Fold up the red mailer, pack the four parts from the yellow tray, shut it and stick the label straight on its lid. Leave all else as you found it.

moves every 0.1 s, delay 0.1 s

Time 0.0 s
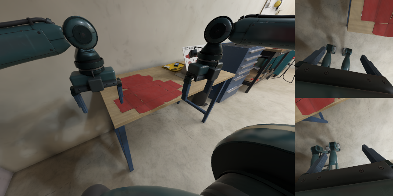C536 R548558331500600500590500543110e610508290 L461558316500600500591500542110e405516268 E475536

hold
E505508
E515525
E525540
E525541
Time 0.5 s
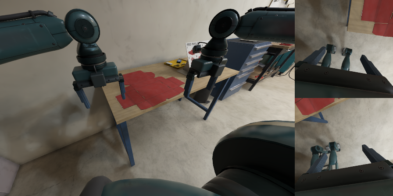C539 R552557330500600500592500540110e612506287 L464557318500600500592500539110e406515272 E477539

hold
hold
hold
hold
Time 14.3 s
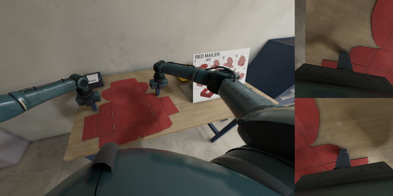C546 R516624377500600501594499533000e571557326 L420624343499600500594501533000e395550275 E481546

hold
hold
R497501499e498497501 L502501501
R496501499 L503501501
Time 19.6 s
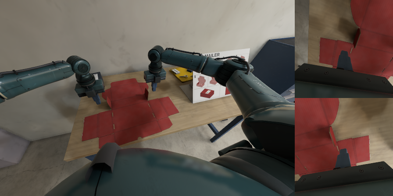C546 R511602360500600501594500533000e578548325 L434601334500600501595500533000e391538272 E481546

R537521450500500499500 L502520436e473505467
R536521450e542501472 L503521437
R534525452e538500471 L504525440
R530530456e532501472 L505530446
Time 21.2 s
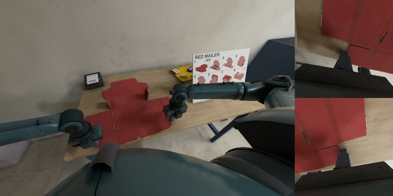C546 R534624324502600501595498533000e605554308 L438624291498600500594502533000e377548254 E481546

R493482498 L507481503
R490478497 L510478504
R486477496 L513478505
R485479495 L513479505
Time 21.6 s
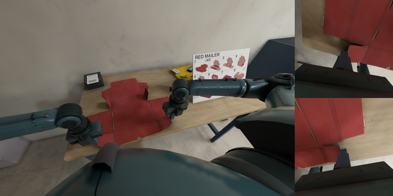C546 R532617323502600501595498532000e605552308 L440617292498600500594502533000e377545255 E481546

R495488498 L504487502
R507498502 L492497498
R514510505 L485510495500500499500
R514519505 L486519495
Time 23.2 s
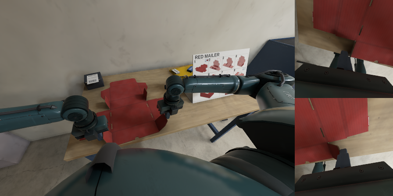C546 R522613320501600501594499533000e597553315 L450612295500600500595501532000e383544263 E481546

R471496490 L528496509
R473500490500500501500 L527499509
R475507492 L525505509e520502519
R477512493 L523511508
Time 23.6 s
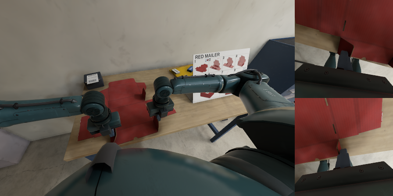C546 R512612316500600501594499533000e588555319 L460611299500600500595500532000e390545271 E481546

R480517493 L519517506
R484521494 L515521505
R490521496 L511520504
R495515499 L506515502
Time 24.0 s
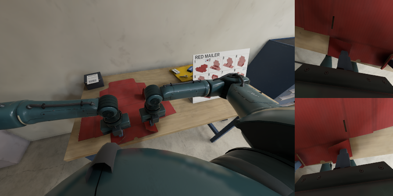C546 R504620313500600501594500533000e580560322 L468619301500600500595500532000e398549277 E481546

R505491502e506491501 L494490498
R515464505 L483465494
R522450508 L476451492e476469484
R523453507 L476453492
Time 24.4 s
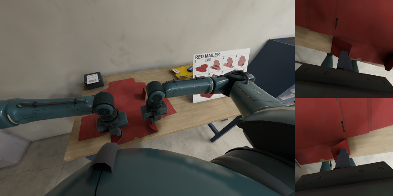C546 R509610315500600501594500533000e584554322 L463609299500600500595500532000e393543273 E481546

R516471505 L484471495
R506489502 L494490498
hold
hold
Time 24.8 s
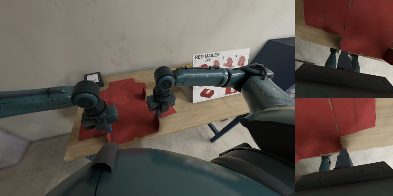C546 R513602316500600501594500533000e588550320 L459601298500600500595500532000e389539270 E481546

hold
hold
hold
R499500500500492500540 L502500507500508500540
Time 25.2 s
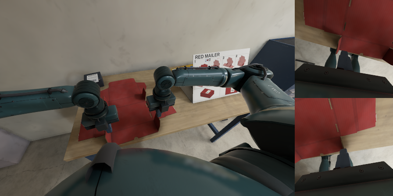C546 R513602316500600501594500533000e588551321 L459602298500600500595500532000e389539270 E481546

R499500500500483500540 L505499514500517500540
R499500499500474500540 L507499521500525500540
R499500499500469500540 L509499526500530500540
R498499499500466500540 L509499528500532500540
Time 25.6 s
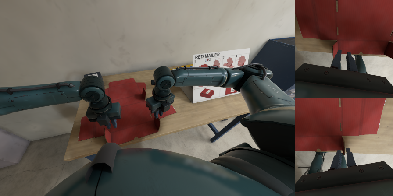C546 R513602316500600501581500558021e588550321 L461601305500600500600500506022e392539273 E481546

R498499499500466500540 L509499528500533500540
R498500499500466499540 L509499528501533499540e516498512
R498501499500466499540 L510499528501533499540e517497512
R498501499500466500540e498496501 L509500528501533500540
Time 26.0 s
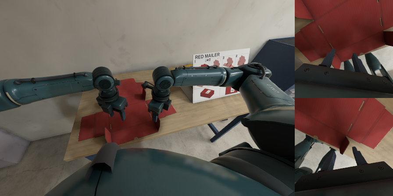C546 R512602316500600501544499590057e587550321 L465601317500600500591500459058e399539279 E481546

R498501499500466500539 L510503527500533500540
R498501499500466500500 L512513526500532500539
R498504499500467500500 L514524524501530500500
R498512499500471500500 L515536520501527500500
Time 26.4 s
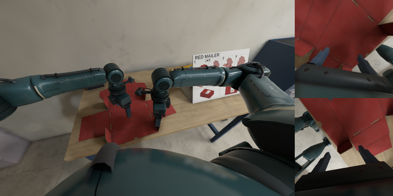C546 R511603315500600501495499600093e586549322 L470605328500600499562499422094e408541284 E481546

R499521499500477499500 L515542516501523500500
R500532500500486499500 L512538512501518500500
R500539501 L509528509501513500500
R501536500 L504524505
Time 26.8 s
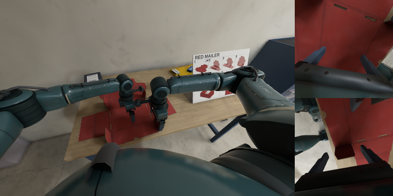C546 R510613315500600501467500594100e585553321 L475620334500600500535500407110e418550287 E481546

R501526500e499508499 L501522501500502500500
R500513500 L500514500e502504500
R499505501
hold
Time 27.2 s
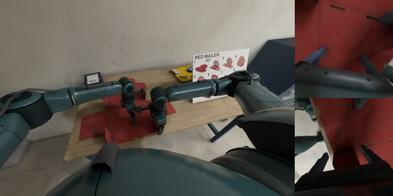C546 R511622315500600501467499595100e585557322 L476624336500600500532500405109e420552289 E481546

hold
R500500502
hold
R500500503
R500500504
hold
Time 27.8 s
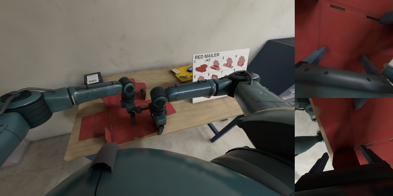C546 R510622316500600501467499595100e585557322 L476624336500600500532500405109e420552289 E481546

hold
hold
R500502508
R500503514
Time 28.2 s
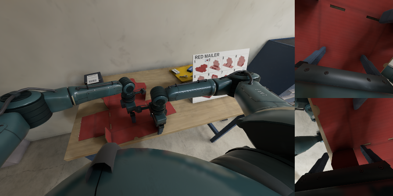C546 R510622316500600501467499595100e585557322 L476624336500600500532500405109e420552289 E481546

R499502515
R498501512
R497500509
hold
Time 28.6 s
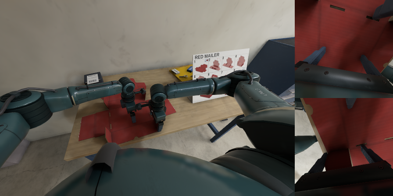C546 R510623321501600500467500595102e584557322 L476623336500600500532500405109e420552289 E481546

hold
hold
R499492504 L500516498
R499485503 L500518498
R499486504
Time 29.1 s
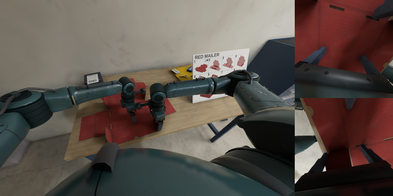C546 R510621321501600500467500594102e584556322 L476624336500600500533500405109e420552289 E481546

R499491506
R498493507
R498492508
R497491509
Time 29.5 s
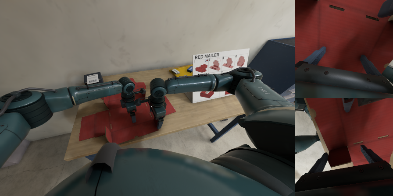C546 R510616322500600500467500595102e584554323 L476624337500600500533500405109e421552289 E481546

R497491511
R496491513
R496491514501500501500
R495492517
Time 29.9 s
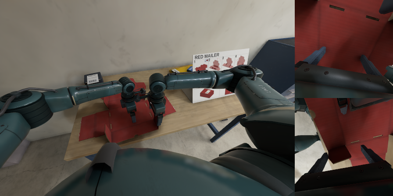C546 R509612324501600500467501595103e583552323 L476624337500600500533500405109e421552289 E481546

R494493520
R493494521
R493495523
R493498525
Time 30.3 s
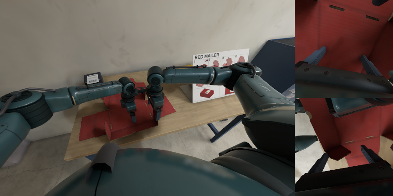C546 R507608329501600499467501594103e582551325 L476624337500600500533500405109e421552289 E481546

R493502527
R492507527
R492511527
R493515525
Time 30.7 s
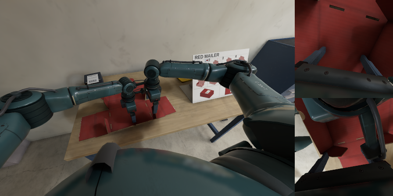C546 R504606338501600499467501595101e578550326 L476624337500600500533500405109e421552289 E481546

R494517521 L500514498
R497516513 L501493500
L502468502
L502446503
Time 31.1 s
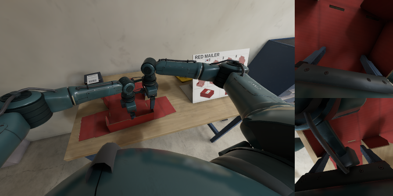C546 R501608346501600499467501595101e573550327 L476623336500600499532500405110e421551288 E481546

R502510501 L501443499e494467501
Re503500499 L503457490
L506475479
L509496471499500500500
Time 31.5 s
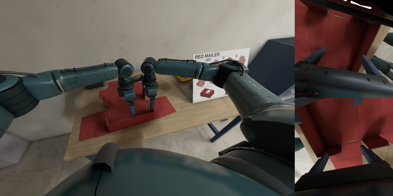C546 R501608346501600499467502595101e573550327 L477601334500600500532500405110e418539289 E481546

L509513471498500499500
L507530480
L503542493
L499546504
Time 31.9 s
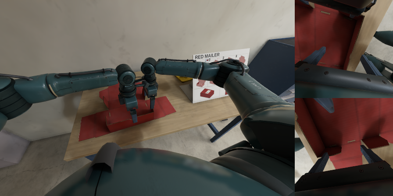C546 R501608346500600499467501595100e573550327 L480605323501600499532499405110e415542288 E481546

L497544509
L497537508
L499529505500500500482e506512500
L499516504
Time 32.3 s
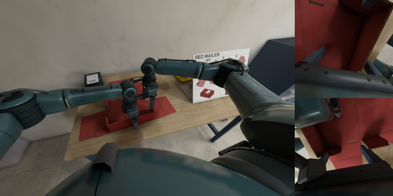C546 R501608346501600499467502595101e573550327 L480623325501600498532498405110e417552287 E481546

L499514502
hold
hold
R501494502
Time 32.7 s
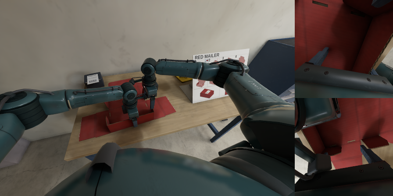C546 R501608346500600499467501595100e573550327 L479624328499600503532503405093e418551288 E481546

R499480506501500500500
R492479527
R484489547499499500500
R481499556498499500500
